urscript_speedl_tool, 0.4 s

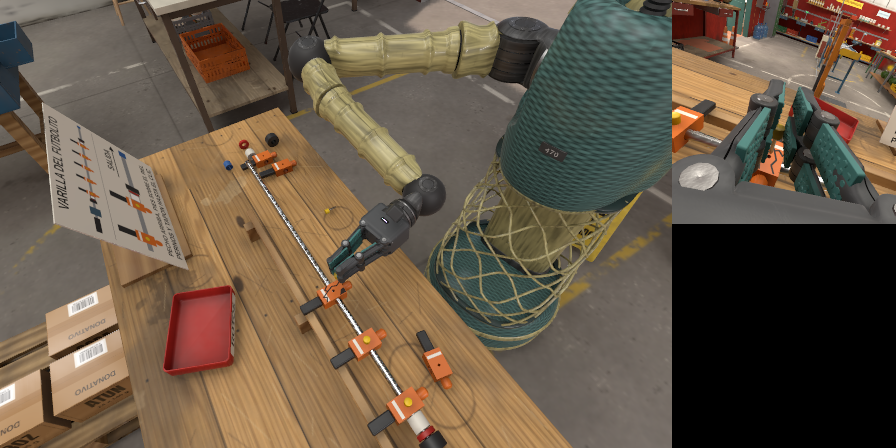R -17 570 337, -75 11 -65, -65 1 76, 11. Base. Camera 734, -4 79 61, 100 4 0

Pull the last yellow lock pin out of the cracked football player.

speedl(in_tool([-0.029, -0.006, -0.050, -0.01, -0.71, -0.02]), a=5)
rq_move(255)
set_base([0.000, 0.000, 0.000])
